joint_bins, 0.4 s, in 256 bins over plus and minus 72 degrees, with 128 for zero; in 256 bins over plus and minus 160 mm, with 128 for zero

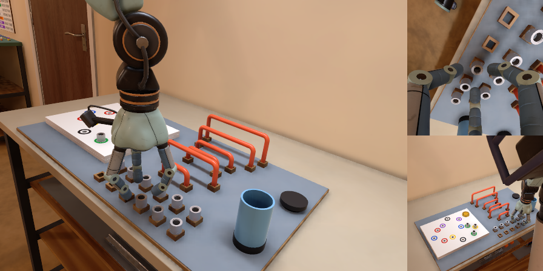R joints 26 11 128 8 32 -33, 314 -160 67, 1 0 -100, 100 1 1, 41, tips 0 -28 147, 25 15 146, -25 14 146. Torso joints 256. Base. Camera 51 -501 362, 72 57 -40, 65 -75 9

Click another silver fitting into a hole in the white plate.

128 131 128 129 124 127 36 128 137 128 120 123 128 136 123 128 128 128 128 128
